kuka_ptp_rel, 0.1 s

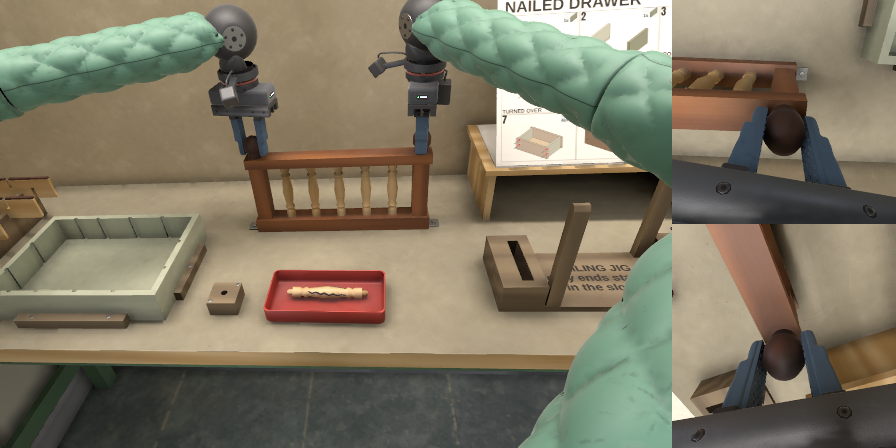R joints 101 37 -93 79 98 -94 130, 915 -219 988, 0 0 -100, 100 3 0, 31. L joints 103 29 -94 86 100 -93 -125, 860 96 989, 0 0 -100, 1 100 0, 31. Torso joints 512. Camera 155 -271 1360, 77 24 -59, 24 -97 -7

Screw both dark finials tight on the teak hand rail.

R: PTP_REL {A1 -0.14, A2 0.01, A3 0.20, A4 -0.24, A5 0.40, A6 -0.02, A7 -0.11}
R: GRIP(56.4)
L: PTP_REL {A1 -0.02, A2 -0.06, A3 0.03, A4 -0.01, A5 0.01, A6 -0.01, A7 -0.11}
L: GRIP(55.6)
